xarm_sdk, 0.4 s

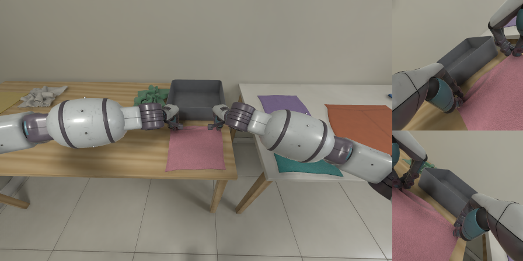R 717 -107 857, 18 0 -98, 97 16 17, 0, tips 20 47 154, 25 67 155, 6 66 155. L 719 110 855, 17 0 -99, -97 17 -17, 0, tips 21 -45 153, 31 -64 155, 5 -61 153. Base. Head 0 49. Camera 212 0 1395, 66 0 -75, 0 -100 0
right.set_servo_cartesian([716.9, -106.6, 856.6, 170.0, 1.4, 99.0])
right.set_gripper_position(0)
right.move_thumb(19.8, 47.3, 154.1)
right.move_index(25.3, 67.1, 155.4)
right.move_middle(5.6, 65.6, 154.7)
left.set_servo_cartesian([719.0, 109.8, 855.2, -170.4, 1.7, -99.6])
left.set_gripper_position(0)
left.move_thumb(21.0, -45.3, 153.0)
left.move_index(31.3, -63.7, 155.3)
left.move_middle(5.5, -61.3, 153.4)
base.move(0.0, 0.0, 0.0)
head.move(-0.1, 48.7)

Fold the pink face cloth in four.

right.set_servo_cartesian([685.8, -105.7, 888.7, 162.6, 3.2, 98.7])
right.move_thumb(24.7, 79.9, 140.4)
right.move_index(28.9, 43.9, 145.8)
right.move_middle(6.9, 56.1, 149.0)
left.set_servo_cartesian([686.9, 111.4, 887.0, -162.7, 2.9, -99.3])
left.move_thumb(24.9, -74.0, 142.0)
left.move_index(28.3, -41.9, 145.8)
left.move_middle(6.4, -54.4, 149.4)
